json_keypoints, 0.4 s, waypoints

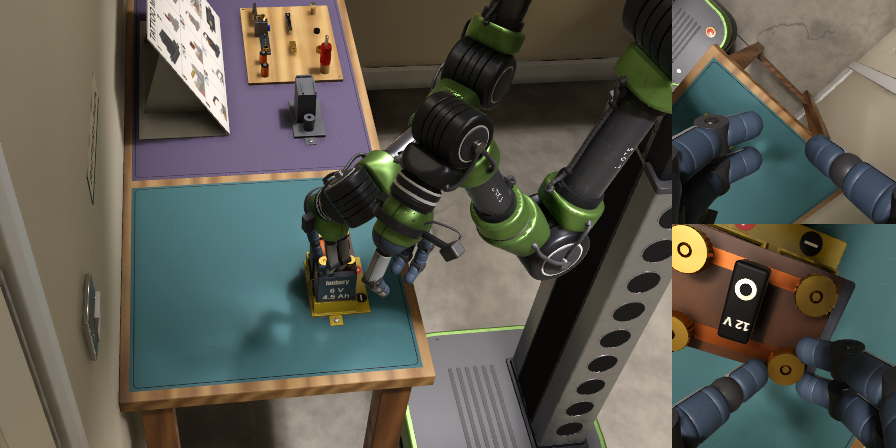R 485 79 128, 0 0 -100, -43 90 0, 15, tips 0 -18 145, 12 16 146, -12 14 146. L 440 350 412, 0 0 -100, 77 64 0, 25, tips 0 21 145, 12 -21 147, -12 -20 147. Base. Camera 677 1080 1365, -14 -65 -75, -99 14 6
{"right": {"points": [485.3, 78.2, 247.7, 492.5, 62.6, 127.6, 477.4, 94.5, 127.8], "thumb": [0.0, -17.7, 144.5], "index": [11.5, 15.6, 146.1], "middle": [-11.5, 13.7, 145.8]}, "left": {"points": [440.3, 350.0, 532.2, 457.5, 364.1, 412.2, 423.2, 335.7, 412.2], "thumb": [0.0, 21.2, 145.4], "index": [11.5, -20.8, 147.0], "middle": [-11.5, -20.1, 146.9]}, "base": [0.0, 0.0, 0.000]}

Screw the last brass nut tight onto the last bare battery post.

{"right": {"points": [484.9, 79.3, 247.5, 503.4, 77.4, 127.5, 465.9, 80.1, 127.6], "thumb": [0.0, -18.3, 144.4], "index": [11.5, 16.1, 145.2], "middle": [-11.5, 15.5, 146.3]}, "left": {"points": [439.6, 349.6, 532.5, 456.9, 363.8, 412.5, 422.7, 335.4, 412.4], "thumb": [0.0, 20.7, 145.7], "index": [11.5, -20.1, 146.9], "middle": [-11.5, -20.0, 147.0]}, "base": [0.1, 0.0, 0.000]}
